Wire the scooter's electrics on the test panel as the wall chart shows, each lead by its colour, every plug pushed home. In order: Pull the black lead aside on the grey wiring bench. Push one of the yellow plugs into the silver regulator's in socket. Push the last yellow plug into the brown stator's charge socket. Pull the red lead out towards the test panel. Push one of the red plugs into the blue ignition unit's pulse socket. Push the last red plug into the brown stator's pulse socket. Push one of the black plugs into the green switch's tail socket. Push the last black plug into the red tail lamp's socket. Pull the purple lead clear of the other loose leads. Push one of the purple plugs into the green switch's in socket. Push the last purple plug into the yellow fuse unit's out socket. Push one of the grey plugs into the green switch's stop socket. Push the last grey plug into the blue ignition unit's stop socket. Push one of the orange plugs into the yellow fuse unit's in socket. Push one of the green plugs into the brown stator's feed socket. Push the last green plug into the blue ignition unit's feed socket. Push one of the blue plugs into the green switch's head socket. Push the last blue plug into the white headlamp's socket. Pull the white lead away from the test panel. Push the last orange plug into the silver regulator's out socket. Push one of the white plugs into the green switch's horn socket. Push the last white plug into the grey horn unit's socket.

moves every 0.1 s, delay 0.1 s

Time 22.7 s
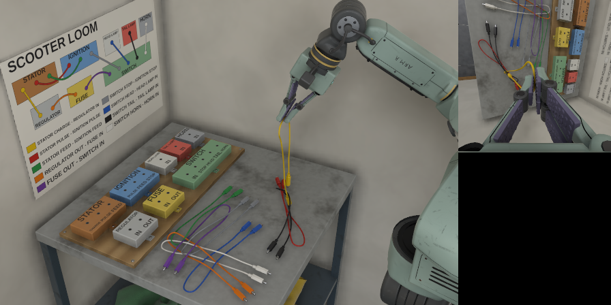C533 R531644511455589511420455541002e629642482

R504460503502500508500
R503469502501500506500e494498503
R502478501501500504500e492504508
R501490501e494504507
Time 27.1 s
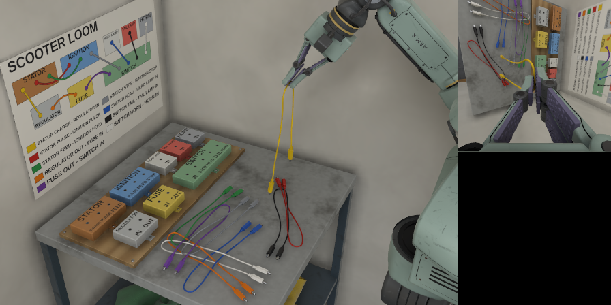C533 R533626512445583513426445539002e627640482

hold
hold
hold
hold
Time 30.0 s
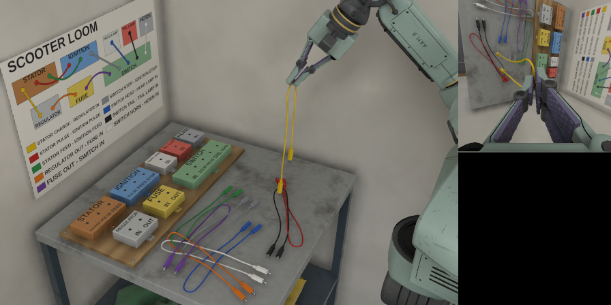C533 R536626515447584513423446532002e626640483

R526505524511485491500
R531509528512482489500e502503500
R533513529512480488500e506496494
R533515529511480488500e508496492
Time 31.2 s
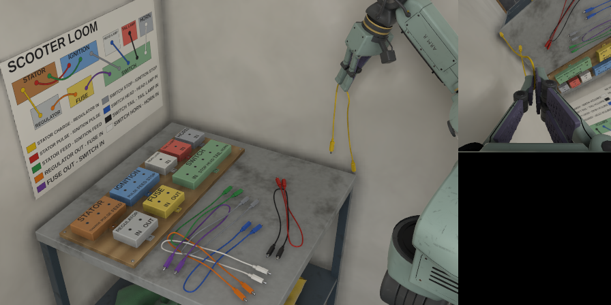C533 R569644544471594518413482454002e632645481

R480527479499500498500e512504492
R475533475498500497500e510501492
R473536473497500497500e505504498
R473536473496500496500
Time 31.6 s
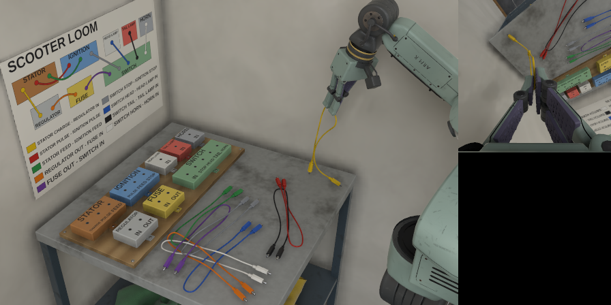C533 R560657534475595518413486453002e637647479

R473535473495500495500
R472536472495500495500
R473535473496500495500
R473536473496500494500
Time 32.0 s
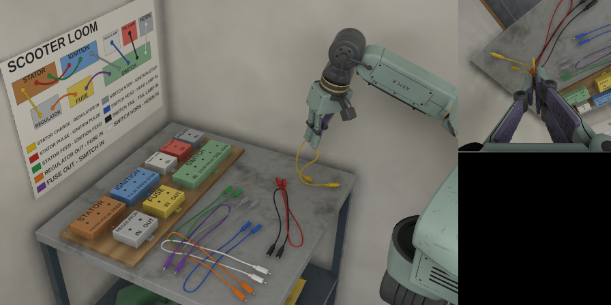C533 R548673522482598512412490454002e635650481

R473535474496500494500
R472536472496500494500
R473535473496500495500
R474535474496500495500
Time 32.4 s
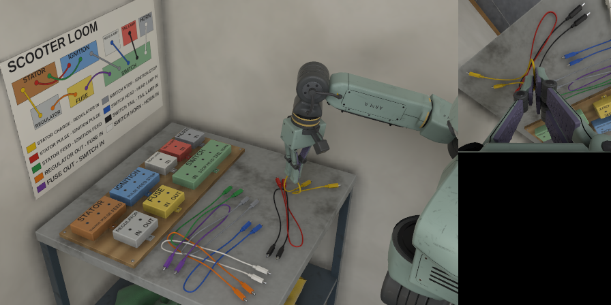C533 R536689510492599507411496455002e628651487

R473536473496500495500
R473535473496500496500e473503514
R476533476497500497500
R480530479
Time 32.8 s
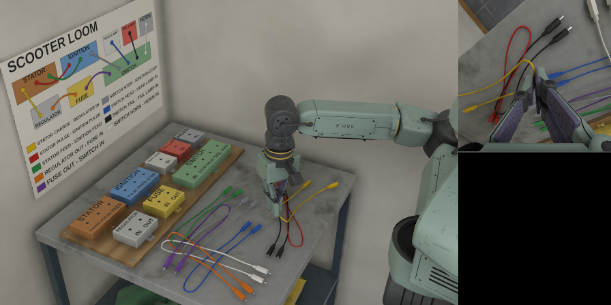C533 R525705499499600501411500455002e616652493

R485525484
R489519487
R494510493
R498503498
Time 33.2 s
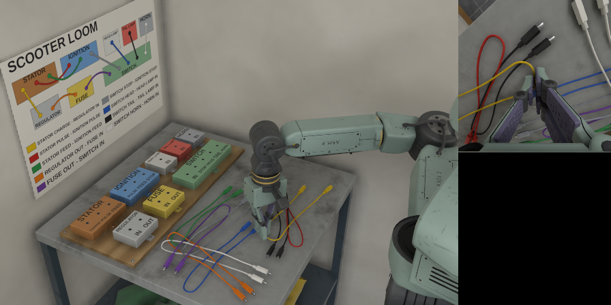C533 R519715492500600500411500455002e609655497

hold
hold
R500500500
R500500500500500499518
hold
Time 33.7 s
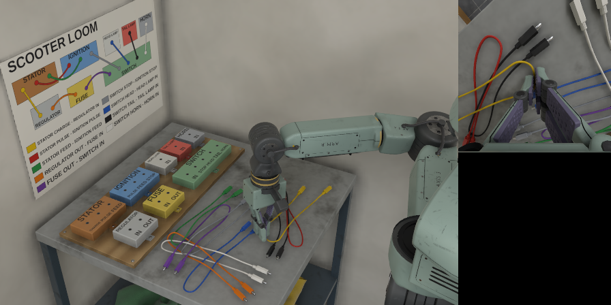C533 R518715492500600500411500455002e609656497

R500497500500499500500
R503483503
R505470505
R503477503
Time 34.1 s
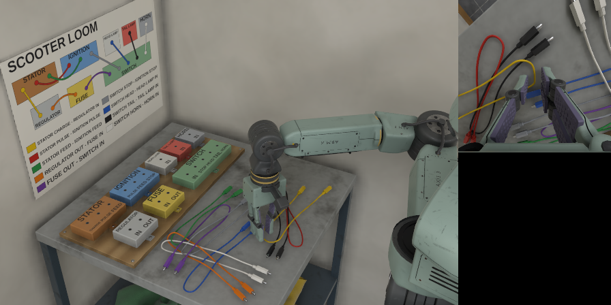C533 R519712492500600500411500454020e609654497

hold
hold
hold
R507499511500507500497
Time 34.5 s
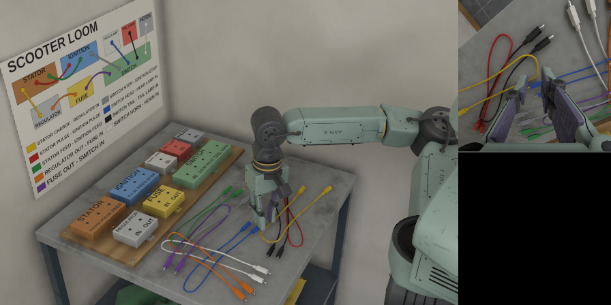C533 R520706493500600500411500454020e610652496

R514498521500514500500
R516498525500517500500
R515498523501517500500
R514498522501517500500
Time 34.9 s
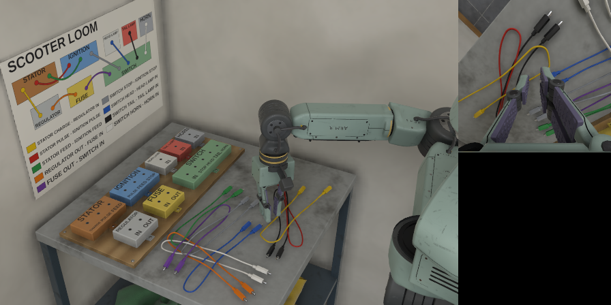C533 R524706501500600500405500470017e614652494

R514497523501517500500
R513498522501517500500
R514498522501518499500
R514498522501518499500
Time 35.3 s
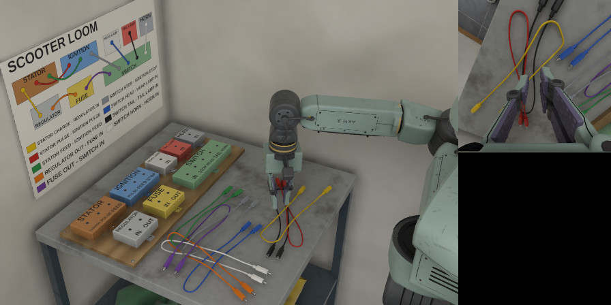C533 R530705510500600501400500495017e618651492

R514498521501517500500
R513498521501516500500
R514498522501517500500
R514501523501518500500
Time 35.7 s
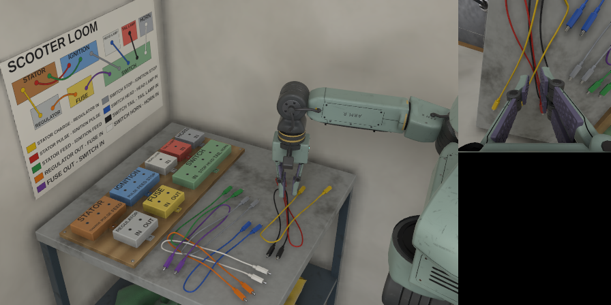C533 R536704520501600502402501522017e621649490

R515504523501517500500
R514509522501515500500
R513514520501513500500
R508517513501508500500e502503500
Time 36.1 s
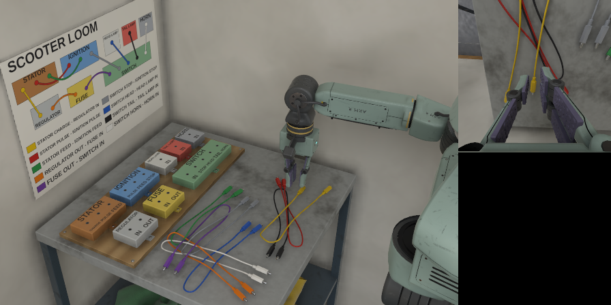C533 R542705530502600502411500546017e623650489

R503516506
R501510502
hold
hold
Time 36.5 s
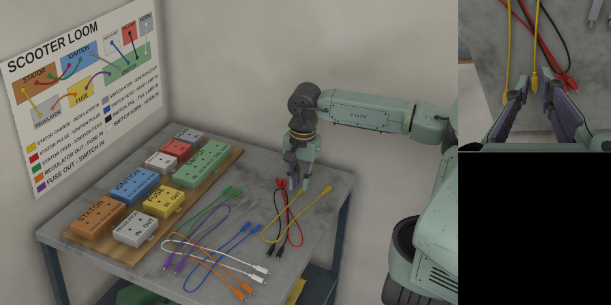C533 R545712534502600503415500552017e623651489

hold
R500505500
R500511501500499500500
R500511501
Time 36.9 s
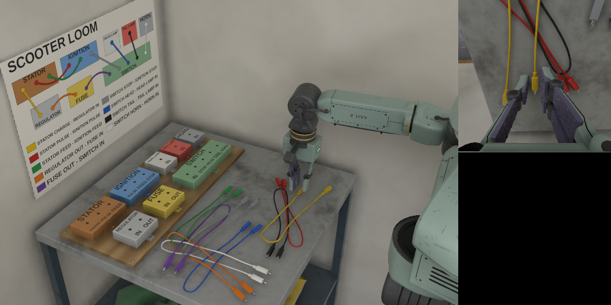C533 R545713534502600503415500552017e623652490

R500508501
R500504500
hold
hold
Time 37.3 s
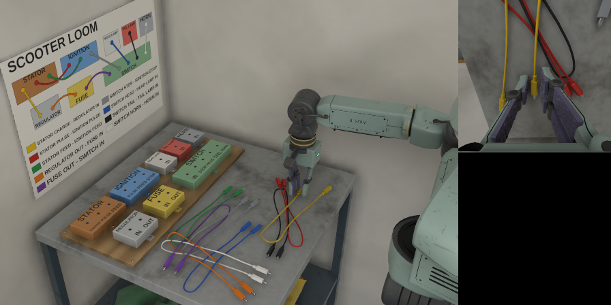C533 R545716534502600503414500551017e624654490

hold
hold
R500502500
R500503500
R500504500
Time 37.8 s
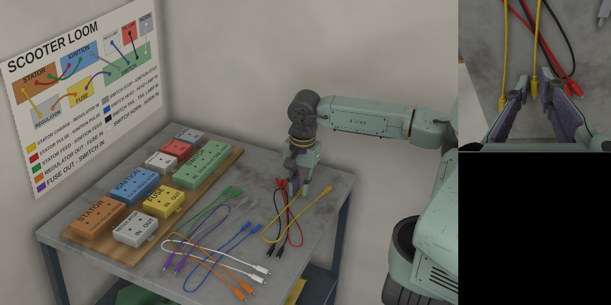C533 R545717534502600503414500551017e624654490

R500504500
R500504500
R500500500
hold
hold
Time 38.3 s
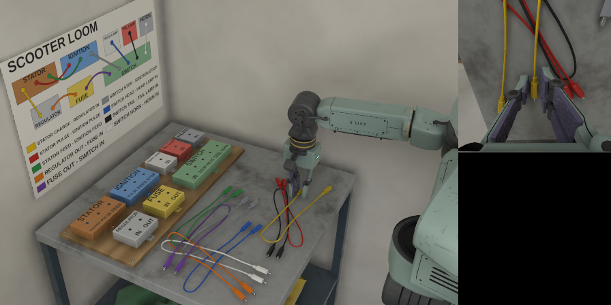C533 R545717534502600503414500551017e624654490

hold
hold
hold
R500500500500500500483
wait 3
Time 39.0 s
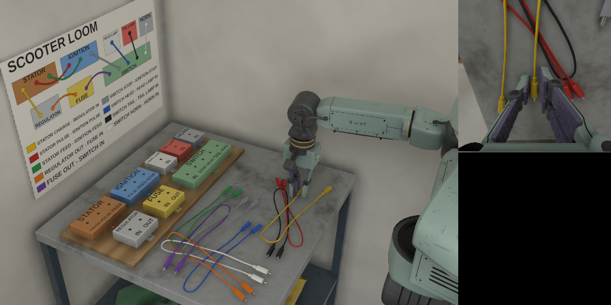C533 R545717534502600503414500551012e624654490

hold
hold
hold
hold
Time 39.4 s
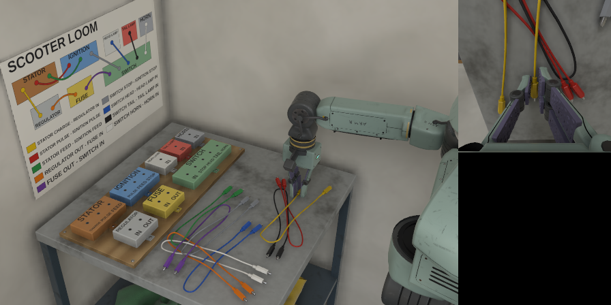C533 R545717534502600503414500551010e624654490

R491487497499503502500
R480473493499506504500
R469468489498511508500
R459471486497515512500
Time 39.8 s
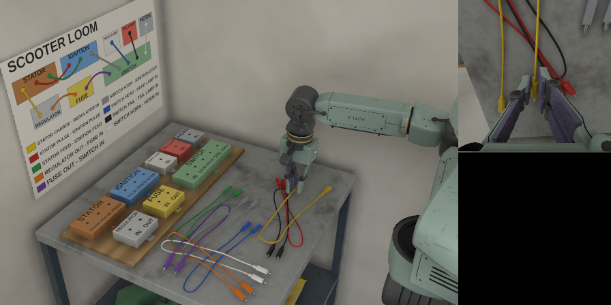C533 R541712533499600502417498555010e622652490

R452477484496518514500
R450483483496520515500
R448485482496521517500
R450486483496521517500
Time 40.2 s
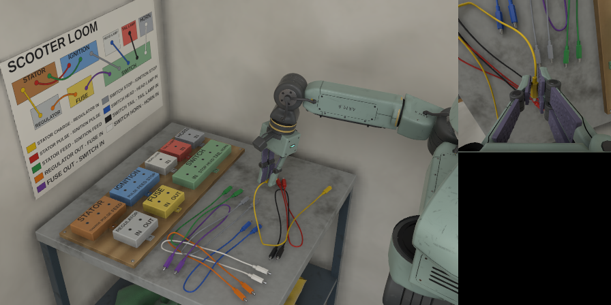C533 R521701526480598500435487575010e617650492

R452487484496521517500
R451486484496522517500
R453486484496521517500
R455487484496521517500
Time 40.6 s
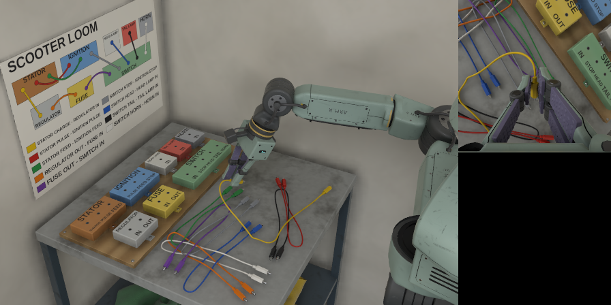C533 R499695518457590504467480593010e613650494

R455488483496522518500e489495502
R454488483496522518500e484499505
R454488482497521517500e478504508
R453489481497521517500e471504509
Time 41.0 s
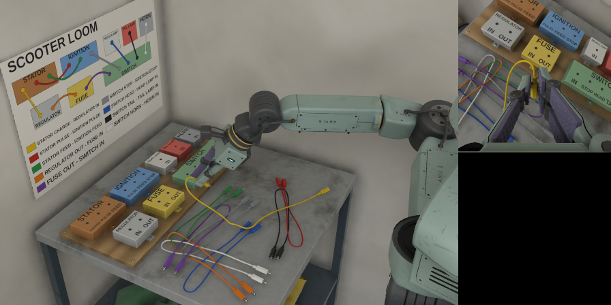C533 R480690511439578516503483599010e607648495

R453491481496521517500e464501508
R450493479496521517500
R451496479498517513500
R452500478499513510500
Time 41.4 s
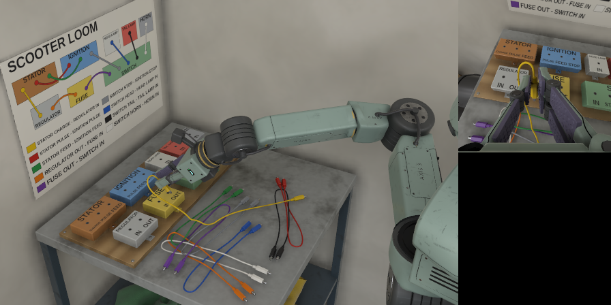C533 R458685502430564532537495593010e591648498

R457508481499507506500
R465515484
R480519491
R491519496
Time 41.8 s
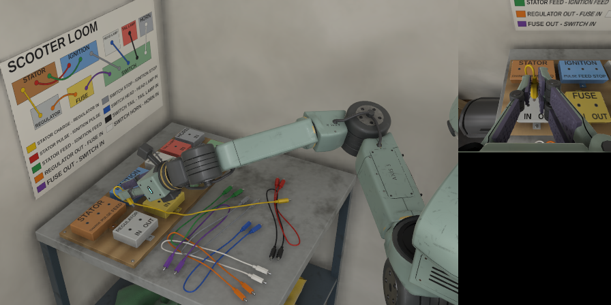C533 R440688493428558539548500588010e569651499

R497513500
hold
R501500500
hold
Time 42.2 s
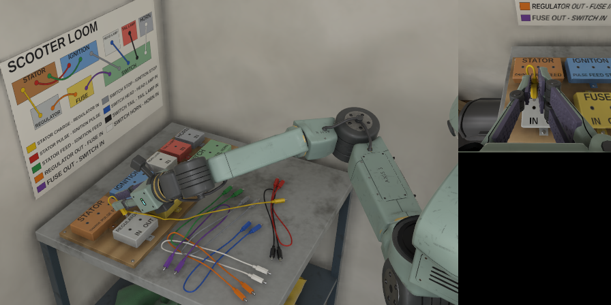C533 R437694492428557539548500588010e566654499

hold
hold
R499509500e498501500
R498517500
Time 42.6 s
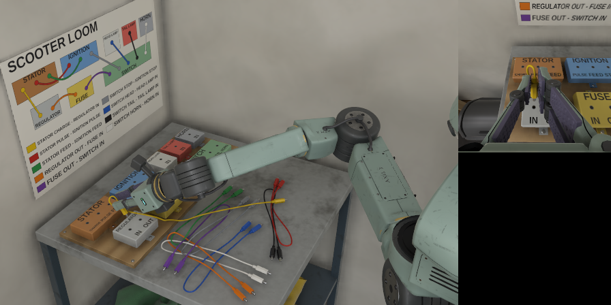C533 R438694492428558539548500588010e567654499

R498518500
R499514500
R500507500
hold
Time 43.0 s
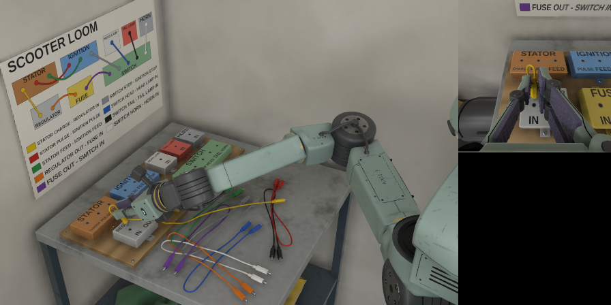C533 R437701492428558539548500588010e565657500

R500500500
hold
R500501500
R501503499
R503505498
R503506498
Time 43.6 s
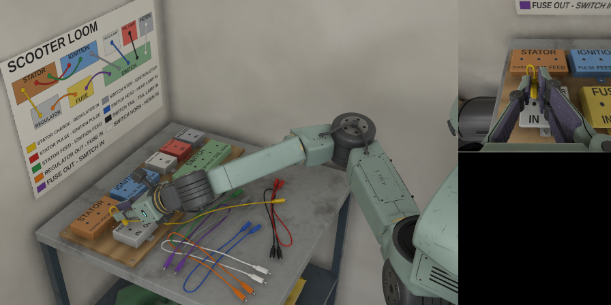C533 R437702492428558539548500588010e565658500

R503506499
R503506499
R504507498
R505506497
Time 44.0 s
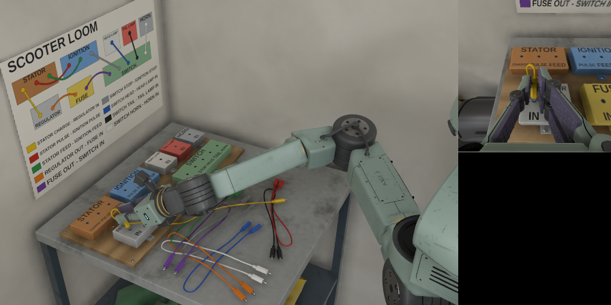C533 R438703492427556540548500588010e566659501

R507506496
R508506495
R508506495
R508506495
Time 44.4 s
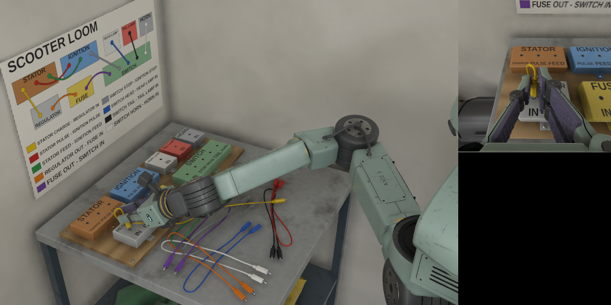C533 R440703491427555540548500588011e568660501

R507506496
R503506498
R500506500
R499509501
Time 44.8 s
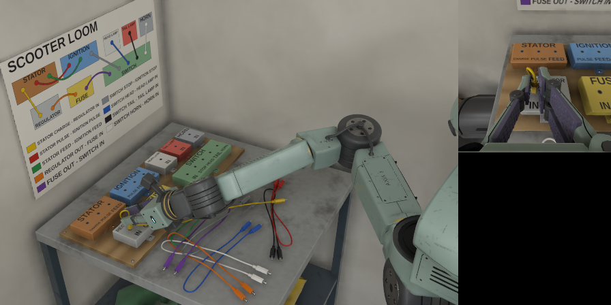C533 R442703490427556540548500588010e569660501

R499513501
R499515501e497503500
R499515501
R500514500
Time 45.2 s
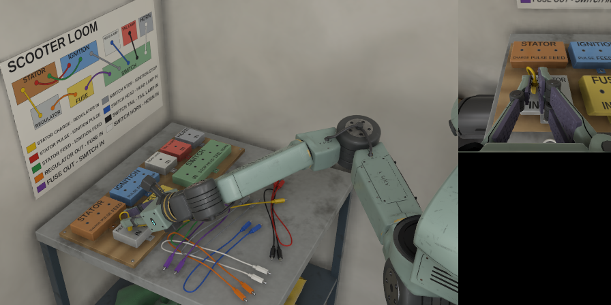C533 R442704490427556540548500588010e569660501

R500516500
hold
hold
hold
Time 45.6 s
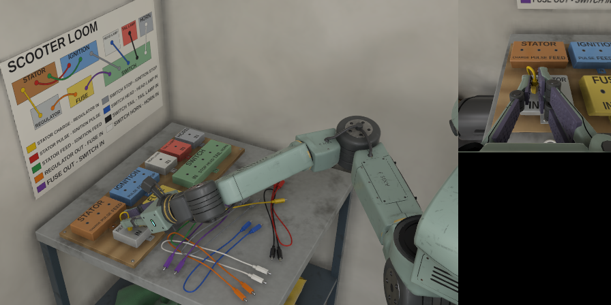C533 R442705490427555540548500588010e568661501

R500507500
R500502500498501497510
R501501500499501498507
R501500500499500499500
hold
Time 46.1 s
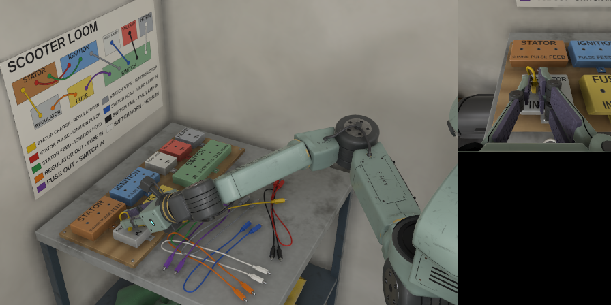C533 R441705490428557540548500587013e568660501

R500501501
hold
hold
R509490495
R520479489500499499500
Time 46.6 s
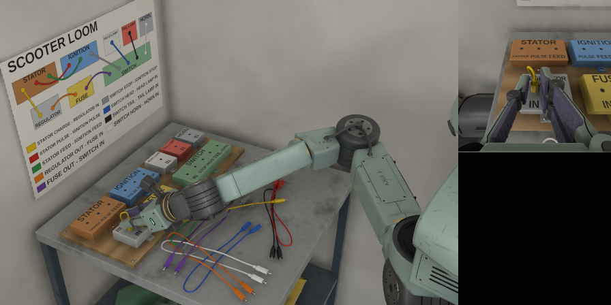C533 R442705490428557540548500588017e568660501

R527469487499496494500
R531467489499492489500e528473494
R537477498499490486500e534488497
R542489510498489485500e539496498
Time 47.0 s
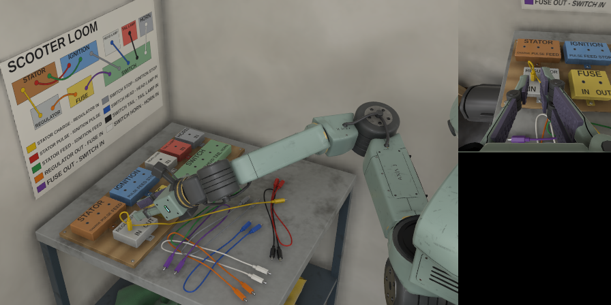C533 R453693485431563535543497590017e578650500

R541499518498489485500e537499497
R539503521498489485500
R538506521498489485500
R537506521498489485500
